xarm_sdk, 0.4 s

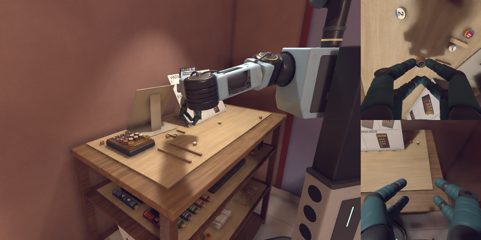R 481 -192 150, 65 46 -61, 58 -82 0, 49, tips 19 -32 131, 19 32 131, -19 32 131, -19 -32 131. L 314 419 91, 16 -13 -98, 53 85 -3, 13, tips 19 14 130, 19 -15 130, -19 -5 130, -19 6 130. Base. Camera -587 682 418, 92 -21 -33, -23 -97 0
right.set_servo_cartesian([481.1, -192.2, 149.5, 179.7, -52.7, 35.5])
right.set_gripper_position(369)
right.move_thumb(18.6, -32.4, 130.7)
right.move_index(18.6, 32.3, 131.3)
right.move_middle(-18.6, 31.8, 131.1)
right.move_ring(-18.6, -31.5, 130.7)
left.set_servo_cartesian([314.1, 419.0, 90.8, -178.5, 11.8, 148.2])
left.set_gripper_position(101)
left.move_thumb(18.6, 14.4, 130.1)
left.move_index(18.6, -15.1, 130.4)
left.move_middle(-18.6, -5.0, 130.0)
left.move_ring(-18.6, 5.6, 129.8)
base.move(0.0, 0.0, 0.0)

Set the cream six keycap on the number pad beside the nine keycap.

right.set_servo_cartesian([481.2, -191.8, 149.4, 179.7, -52.6, 35.5])
right.set_gripper_position(366)
right.move_index(18.6, 32.4, 131.2)
right.move_middle(-18.6, 31.9, 131.0)
right.move_ring(-18.6, -32.3, 130.7)
left.set_servo_cartesian([298.4, 545.4, 135.2, -180.1, 6.2, 196.3])
left.set_gripper_position(0)
left.move_thumb(18.6, 3.3, 126.0)
left.move_index(18.6, 3.3, 122.1)
left.move_middle(-18.6, 11.3, 120.6)
left.move_ring(-18.6, -10.4, 120.4)
base.move(-0.1, 0.0, 0.0)
